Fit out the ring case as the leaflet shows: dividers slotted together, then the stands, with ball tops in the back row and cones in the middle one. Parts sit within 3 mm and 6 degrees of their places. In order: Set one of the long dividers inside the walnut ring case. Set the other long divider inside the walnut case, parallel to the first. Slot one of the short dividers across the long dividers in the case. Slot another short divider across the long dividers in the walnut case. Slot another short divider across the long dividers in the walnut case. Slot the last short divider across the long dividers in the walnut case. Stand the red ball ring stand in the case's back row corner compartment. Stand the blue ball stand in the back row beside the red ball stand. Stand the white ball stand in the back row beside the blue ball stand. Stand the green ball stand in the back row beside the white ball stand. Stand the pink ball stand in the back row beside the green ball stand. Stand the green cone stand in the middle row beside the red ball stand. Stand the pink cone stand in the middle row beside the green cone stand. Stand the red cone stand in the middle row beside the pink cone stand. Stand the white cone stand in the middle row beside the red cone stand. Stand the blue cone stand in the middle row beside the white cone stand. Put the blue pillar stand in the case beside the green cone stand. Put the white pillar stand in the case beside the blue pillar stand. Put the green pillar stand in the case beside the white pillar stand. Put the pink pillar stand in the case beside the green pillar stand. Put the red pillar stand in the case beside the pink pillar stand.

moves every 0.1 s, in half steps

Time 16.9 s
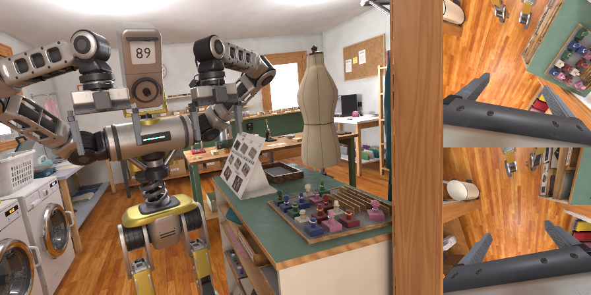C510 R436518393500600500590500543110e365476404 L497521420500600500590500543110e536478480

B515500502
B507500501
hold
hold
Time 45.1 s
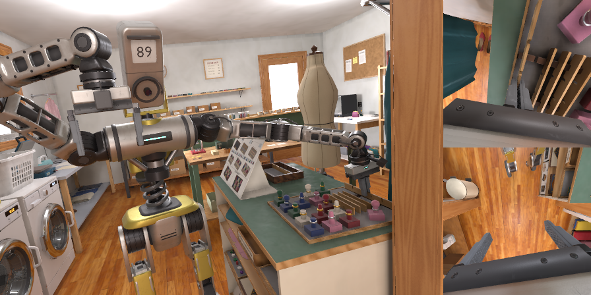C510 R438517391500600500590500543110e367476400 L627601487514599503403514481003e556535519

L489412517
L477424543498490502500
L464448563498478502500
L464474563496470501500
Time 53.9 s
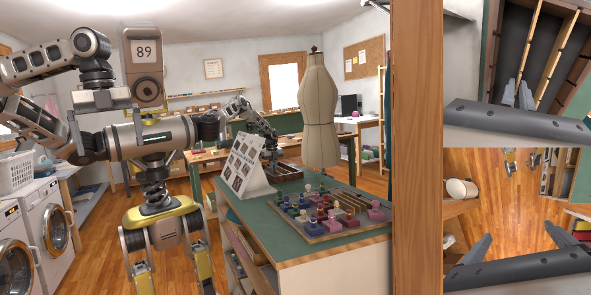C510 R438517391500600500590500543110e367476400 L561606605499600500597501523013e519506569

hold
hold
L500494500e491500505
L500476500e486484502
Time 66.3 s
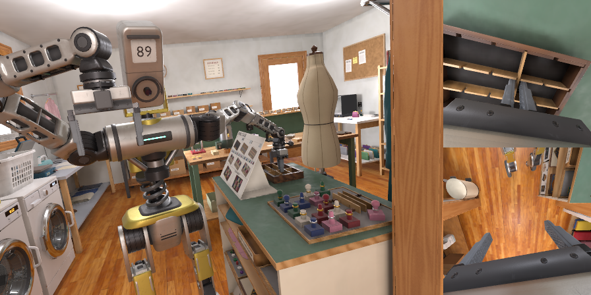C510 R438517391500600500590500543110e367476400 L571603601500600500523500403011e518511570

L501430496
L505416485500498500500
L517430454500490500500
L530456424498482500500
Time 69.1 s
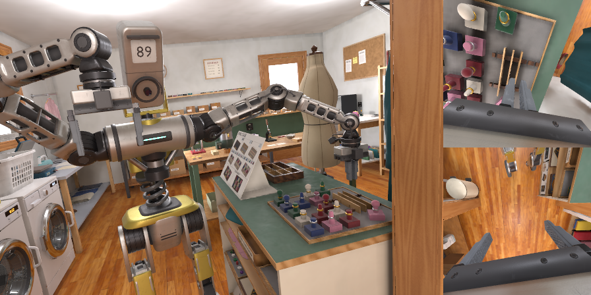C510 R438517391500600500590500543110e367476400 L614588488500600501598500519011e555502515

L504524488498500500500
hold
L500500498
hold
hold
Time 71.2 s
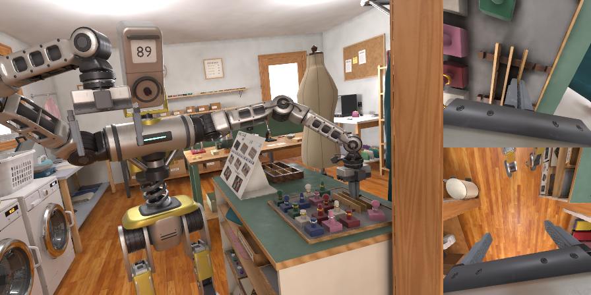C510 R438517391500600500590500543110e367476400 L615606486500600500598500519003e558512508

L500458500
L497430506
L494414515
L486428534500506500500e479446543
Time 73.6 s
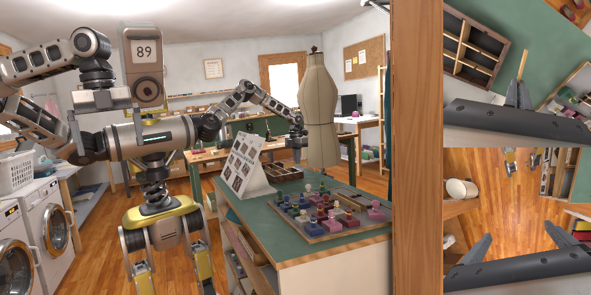C510 R438517391500600500590500543110e367476400 L583585566495600497545499411003e527490556

L467502582502536502500e470520534
L466510584502530500500
L466526584500518500500
L473538569500510500500
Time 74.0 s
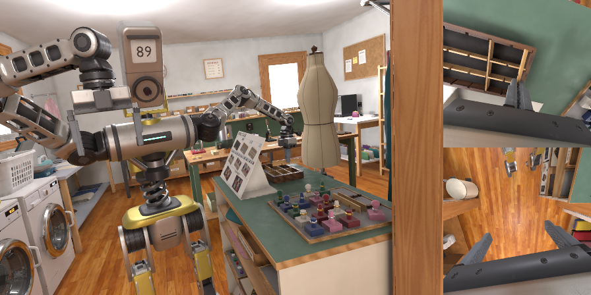C510 R437517391500600500590500543110e367476400 L576588584493600498525500403003e522496563

L486540534
L496532510
L500516502
L500506500
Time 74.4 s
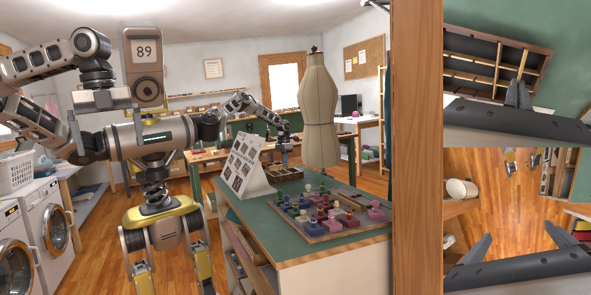C510 R438517391500600500590500543110e367476400 L574595589493600498523500403003e522501565

hold
hold
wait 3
L500502500
L500506500500498502500
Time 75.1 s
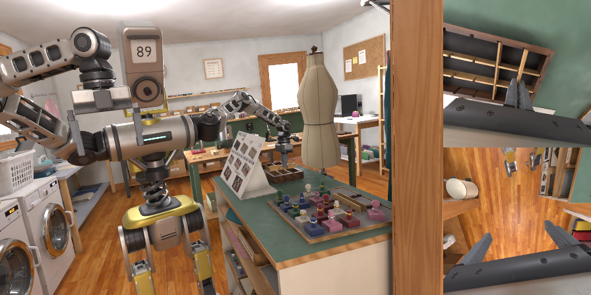C510 R438517391500600500590500543110e367476400 L574595589493600498523500403003e522501565

L500508500
L500510500
L502510500
L504510501
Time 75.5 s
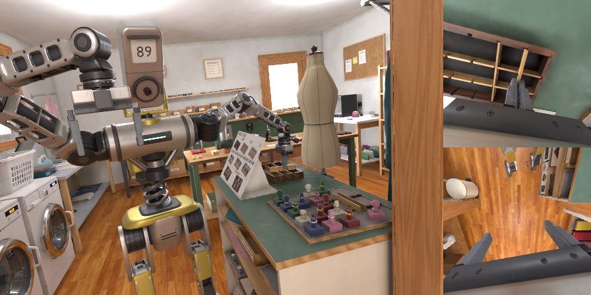C510 R438517391500600500590500543110e367476400 L574597589493600498524500403003e523503565

L502510500
L502510500
L502512500500500498500
L500512500501500494500
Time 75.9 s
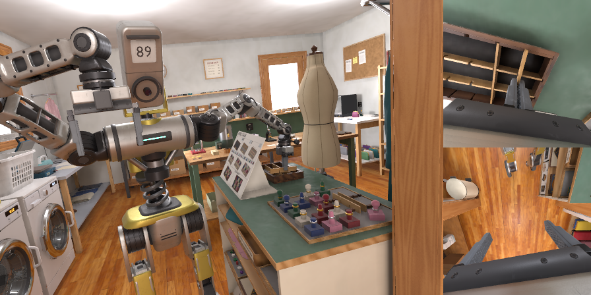C510 R437517391500600500590500543110e367476400 L574600589493600498523500403003e524504565

L500512500501500492500
L500510498502500490500
L500510498501500492500
L500510500
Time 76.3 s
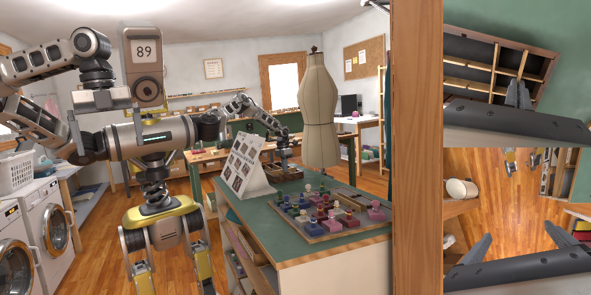C510 R437517391500600500590500543110e367476400 L574602589499600499523500403003e522503566

L500512500
L500512500
L500510500
L500508500
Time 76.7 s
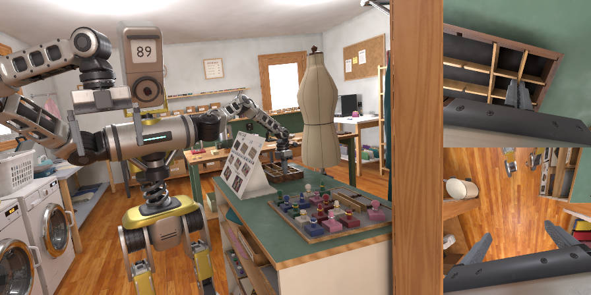C510 R438517391500600500590500543110e367476400 L574605589499600499523499403003e522505566

L500506500
hold
hold
L500502500500500500510
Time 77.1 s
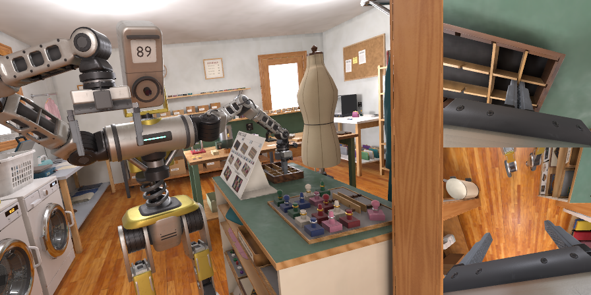C510 R438517391500600500590500543110e367476400 L574605589500600499523499403003e522505566

L500502500500500500508
hold
L500500500
L500498500
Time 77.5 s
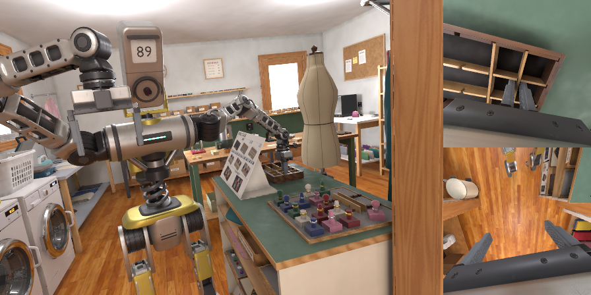C510 R438517391500600500590500543110e367476400 L574605589500600499523499403011e522506566

L500484500
L500464500
L501438496
L502414490
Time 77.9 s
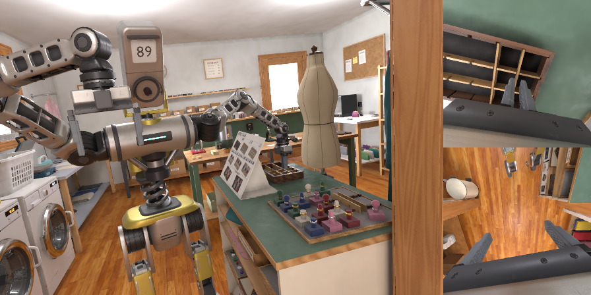C510 R438517391500600500590500543110e367476400 L574595589500600499523500403011e520500566

L510422463500510500500
L519448430500520500500
L526476415500528500500e507472481
L525492417500534500500e510486485
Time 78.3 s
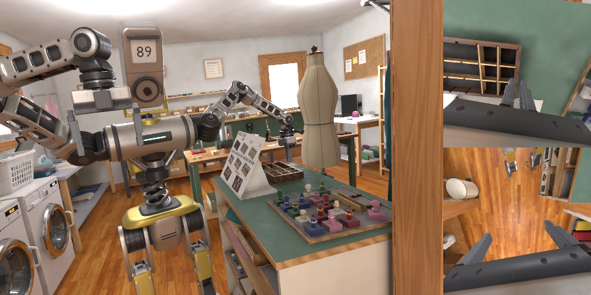C510 R438518391500600500590500543110e367476400 L578585574500600500507500400011e519490562

L523498421500536500500e516492486
L523500423500536500500
L523502423498538500500
L523502423498538500500
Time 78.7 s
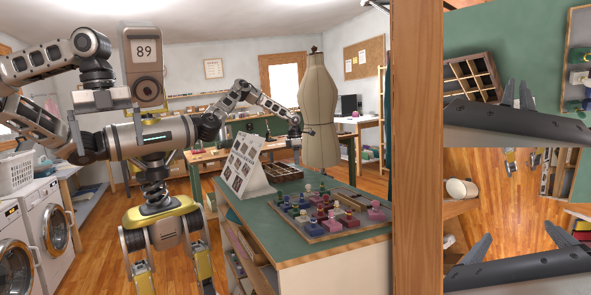C510 R438517391500600500590500543110e367476400 L583585556500600500478500403011e523488558

L522500425500536500500
L520500424500536500500
L522500425500536500500
L523500423500536500500
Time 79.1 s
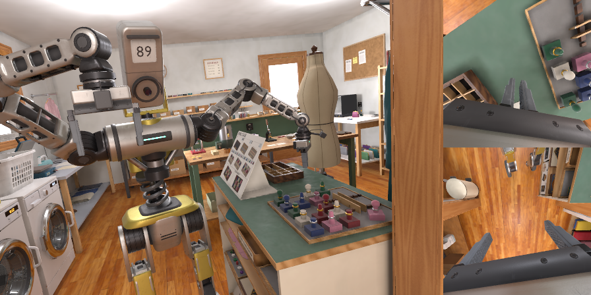C510 R438517391500600500590500543110e367476400 L588585539500600500452500413011e529489554

L523500423500536500500
L522500425500536500500
L522500425498538500500e529526486
L522500425498538500500e529530486
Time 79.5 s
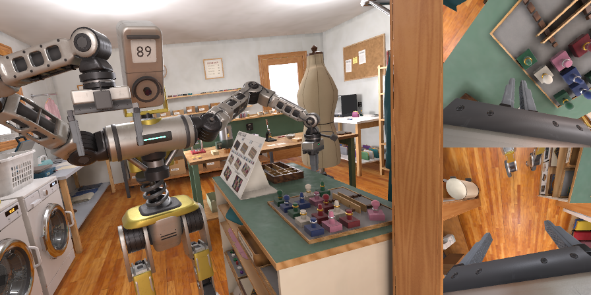C510 R438517391500600500590500543110e367476400 L593585522500600500428500430011e536493550

L522500425500536500500e531530481
L522500425500536500500
L523500423500536500500
L523500423500536500500
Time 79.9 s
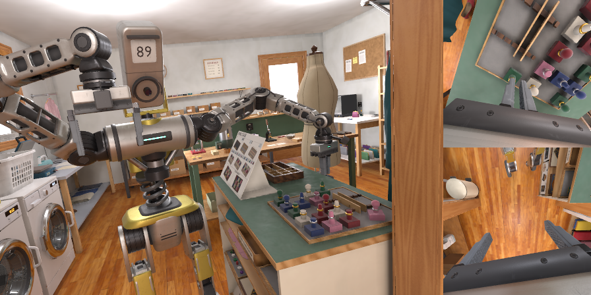C510 R438517391500600500590500543110e367476400 L597585505499600500412500453011e543500545

L523500423500536498500
L523502421500536498500
L526506415498532500500
L526512411500524500500
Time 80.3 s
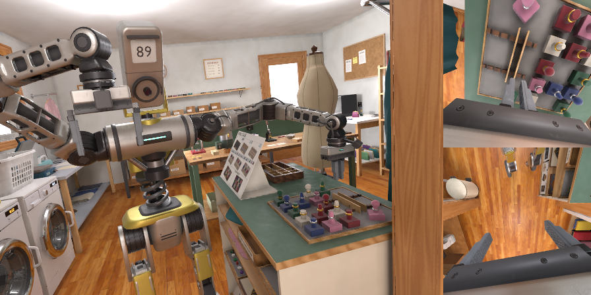C510 R437517391500600500590500543110e367476400 L603586487500600500403500477011e551513537

L519522430500512500500
L510530463500504500500
L504522486
L501510496
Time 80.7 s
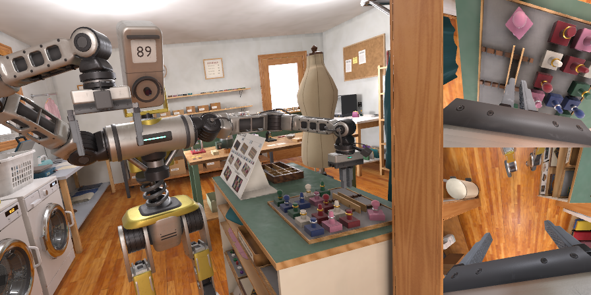C510 R438517391500600500590500543110e367476400 L605590479500600500402500481011e554526530

hold
hold
hold
L500518500
L500538498
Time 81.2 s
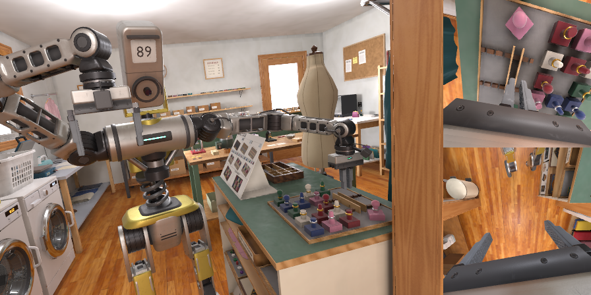C510 R437517391500600500590500543110e367476400 L605592479500600500402500481011e554527529

L500558498
L500564500
L500552500
L500532500
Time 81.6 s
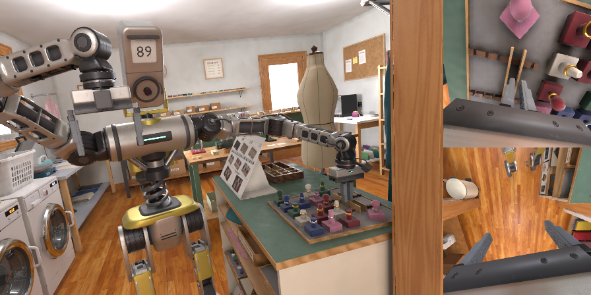C510 R438517391500600500590500543110e367476400 L605604479500600500402500481011e555531527

L500514500
hold
hold
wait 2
L500500500500500500489
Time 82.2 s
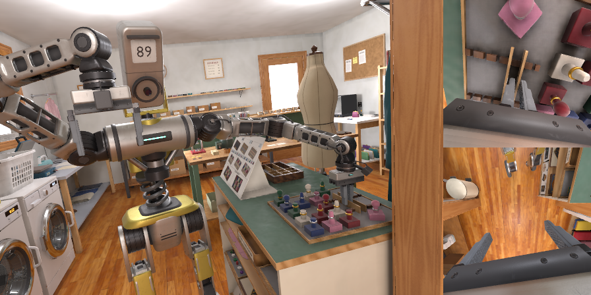C510 R438517391500600500590500543110e367476400 L605606479500600500402500481011e555532527

hold
hold
hold
L500488500
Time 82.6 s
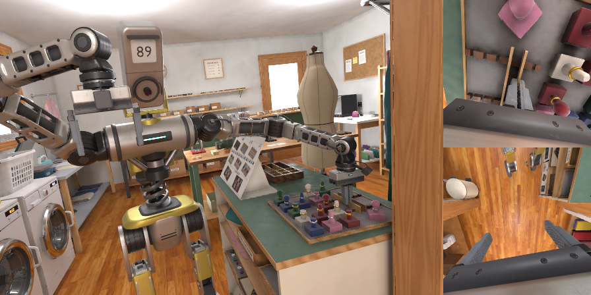C510 R438517391500600500590500543110e367476400 L605606479500600500402500481003e555532527

L500468500
L499440504
L496416510
L491416533500498500500
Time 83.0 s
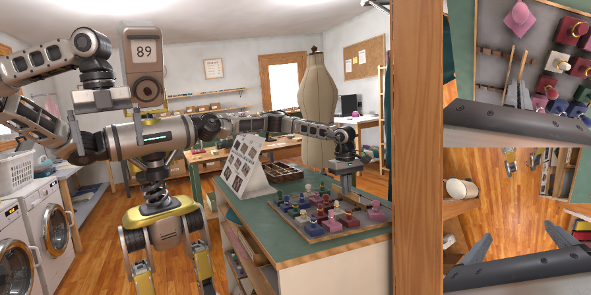C510 R438517391500600500590500543110e367476400 L604594480500600500402500481003e554526530

L482434564500492500500
L476460585500482502500e465404553
L473482595500472502500e460418548
L472498597502466502500
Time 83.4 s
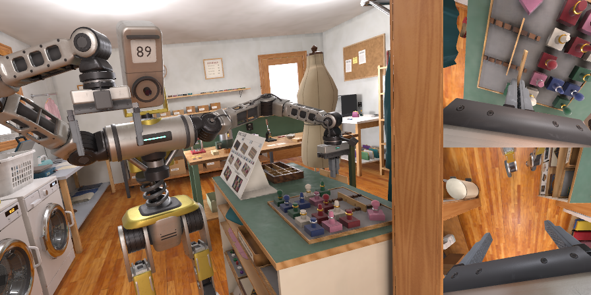C510 R437517391500600500590500543110e367476400 L600584497500600500405500468003e547506541

L475502593502464502500
L475500591502464500500
L475500591502464500500
L475502591502464502500
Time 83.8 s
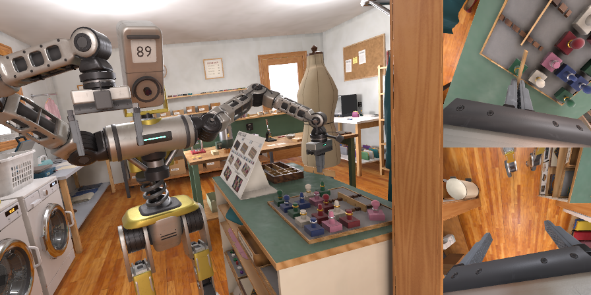C510 R438517391500600500590500543110e367476400 L594584518499600501418500443003e539495548

L476502589502462502500
L476500589502462502500
L476500589502464502500
L476502589502464500500
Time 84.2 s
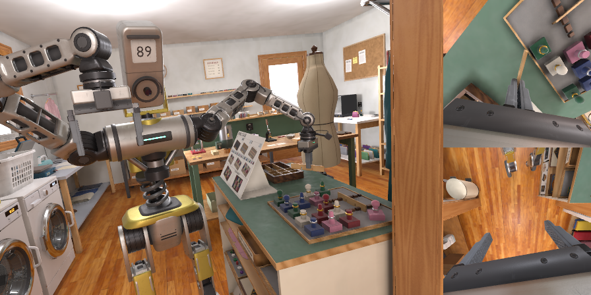C510 R438517391500600500590500543110e367476400 L589585538497600501438499422003e532490552

L475502591502464500500
L475500591502464502500
L476500589502464502500e476504523
L474502589502462502500
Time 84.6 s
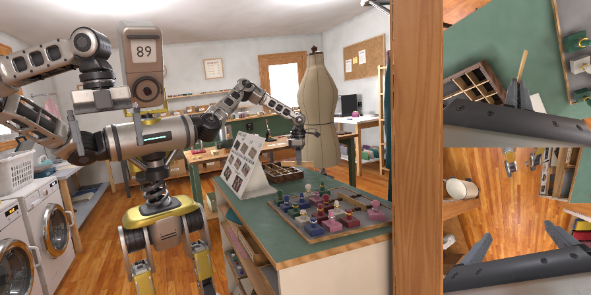C510 R438517391500600500590500543110e367476400 L583585558496600502462500407003e526489557

L474502589502462502500
L476500589502464502500
L476500589500464502500
L476502589500464502500
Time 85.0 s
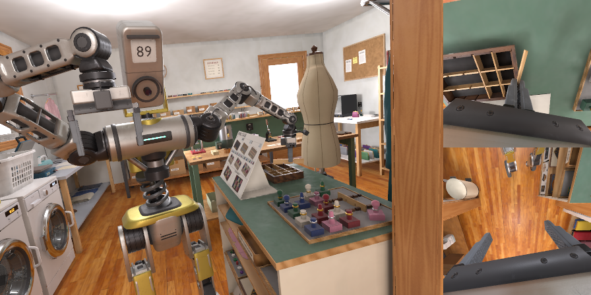C510 R438517391500600500590500543110e367476400 L578585578494600500490499400003e522492561

L476502589502464502500
L473502591502466502500
L472504597500470500500
L474514597500476500500
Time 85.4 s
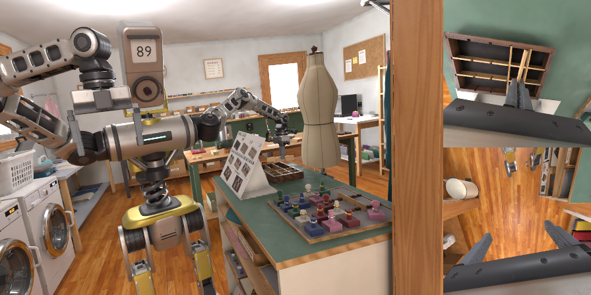C510 R438517391500600500590500543110e367476400 L572586599493600498517499401003e521499565

L475528593502486500500
L481538568
L491540533e500560512
L498532510e497540508
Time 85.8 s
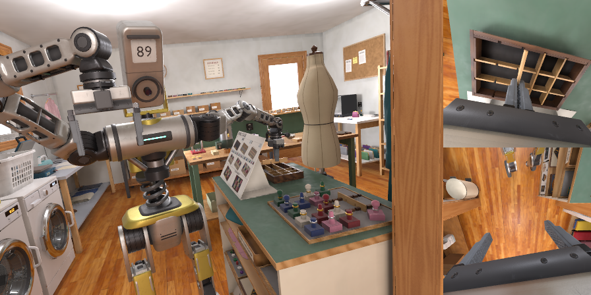C510 R438517391500600500590500543110e367476400 L568593613493600498523500403003e522514568

L500516502e497520506
L500506500e497508504
Le497506504
hold
